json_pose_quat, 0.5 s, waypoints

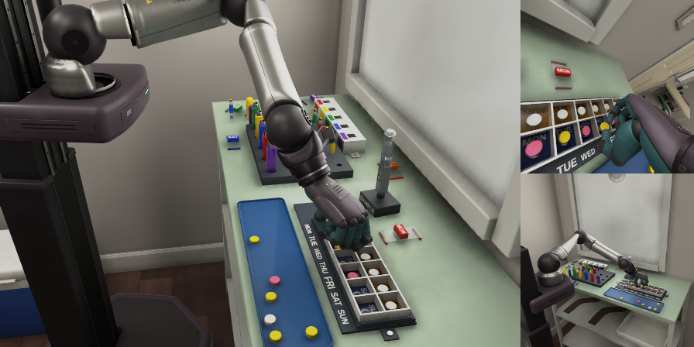R 584 -231 38, -2 -12 -99, 85 -52 5, 4, tips 18 32 107, 18 59 109, 7 44 67, -10 42 59, -22 41 53. Base. Camera 494 -868 571, -7 86 -51, 100 8 -1
{"arm": {"position": [0.584, -0.231, 0.038], "rotation": [0.047, 0.872, 0.486, -0.036], "gripper": 0.004, "thumb": [0.018, 0.032, 0.107], "index": [0.018, 0.059, 0.109], "middle": [0.007, 0.044, 0.067], "ring": [-0.010, 0.042, 0.059], "little": [-0.022, 0.041, 0.053]}, "base": [0.000, 0.000, 0.000]}

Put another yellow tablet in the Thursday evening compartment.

{"arm": {"position": [0.594, -0.239, 0.022], "rotation": [0.055, 0.871, 0.486, -0.047], "gripper": 0.001, "thumb": [0.018, 0.034, 0.105], "index": [0.018, 0.055, 0.107], "ring": [-0.010, 0.041, 0.060], "little": [-0.021, 0.040, 0.054]}}
